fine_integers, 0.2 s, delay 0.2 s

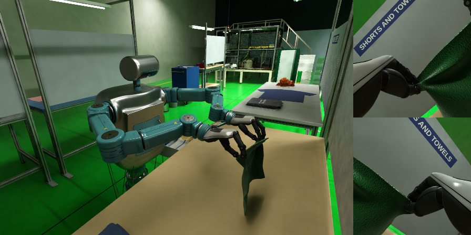R 717 -106 1087, 68 0 -73, 73 0 68, 0, tips 16 37 125, 22 50 126, 3 49 126. L 715 102 1068, 68 0 -73, -73 0 -68, 1, tips 14 -38 125, 21 -54 126, 3 -55 128. Base. Camera 893 -675 1435, -58 74 -34, 79 61 -3
71653,-10576,108673,17841,17839,6985,0,1590,3673,12507,2152,5025,12563,340,4919,12643,71540,10229,106770,-17851,17842,-6966,112,1379,-3790,12519,2148,-5350,12643,331,-5453,12781,0,0,0

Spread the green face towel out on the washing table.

70660,-10775,107405,17887,17871,6948,0,2043,7742,10309,1784,2422,11157,539,3464,11758,70737,10460,105514,-17969,17802,-6925,0,1998,-7854,10280,1841,-2483,11121,538,-3693,11722,-28,1,0
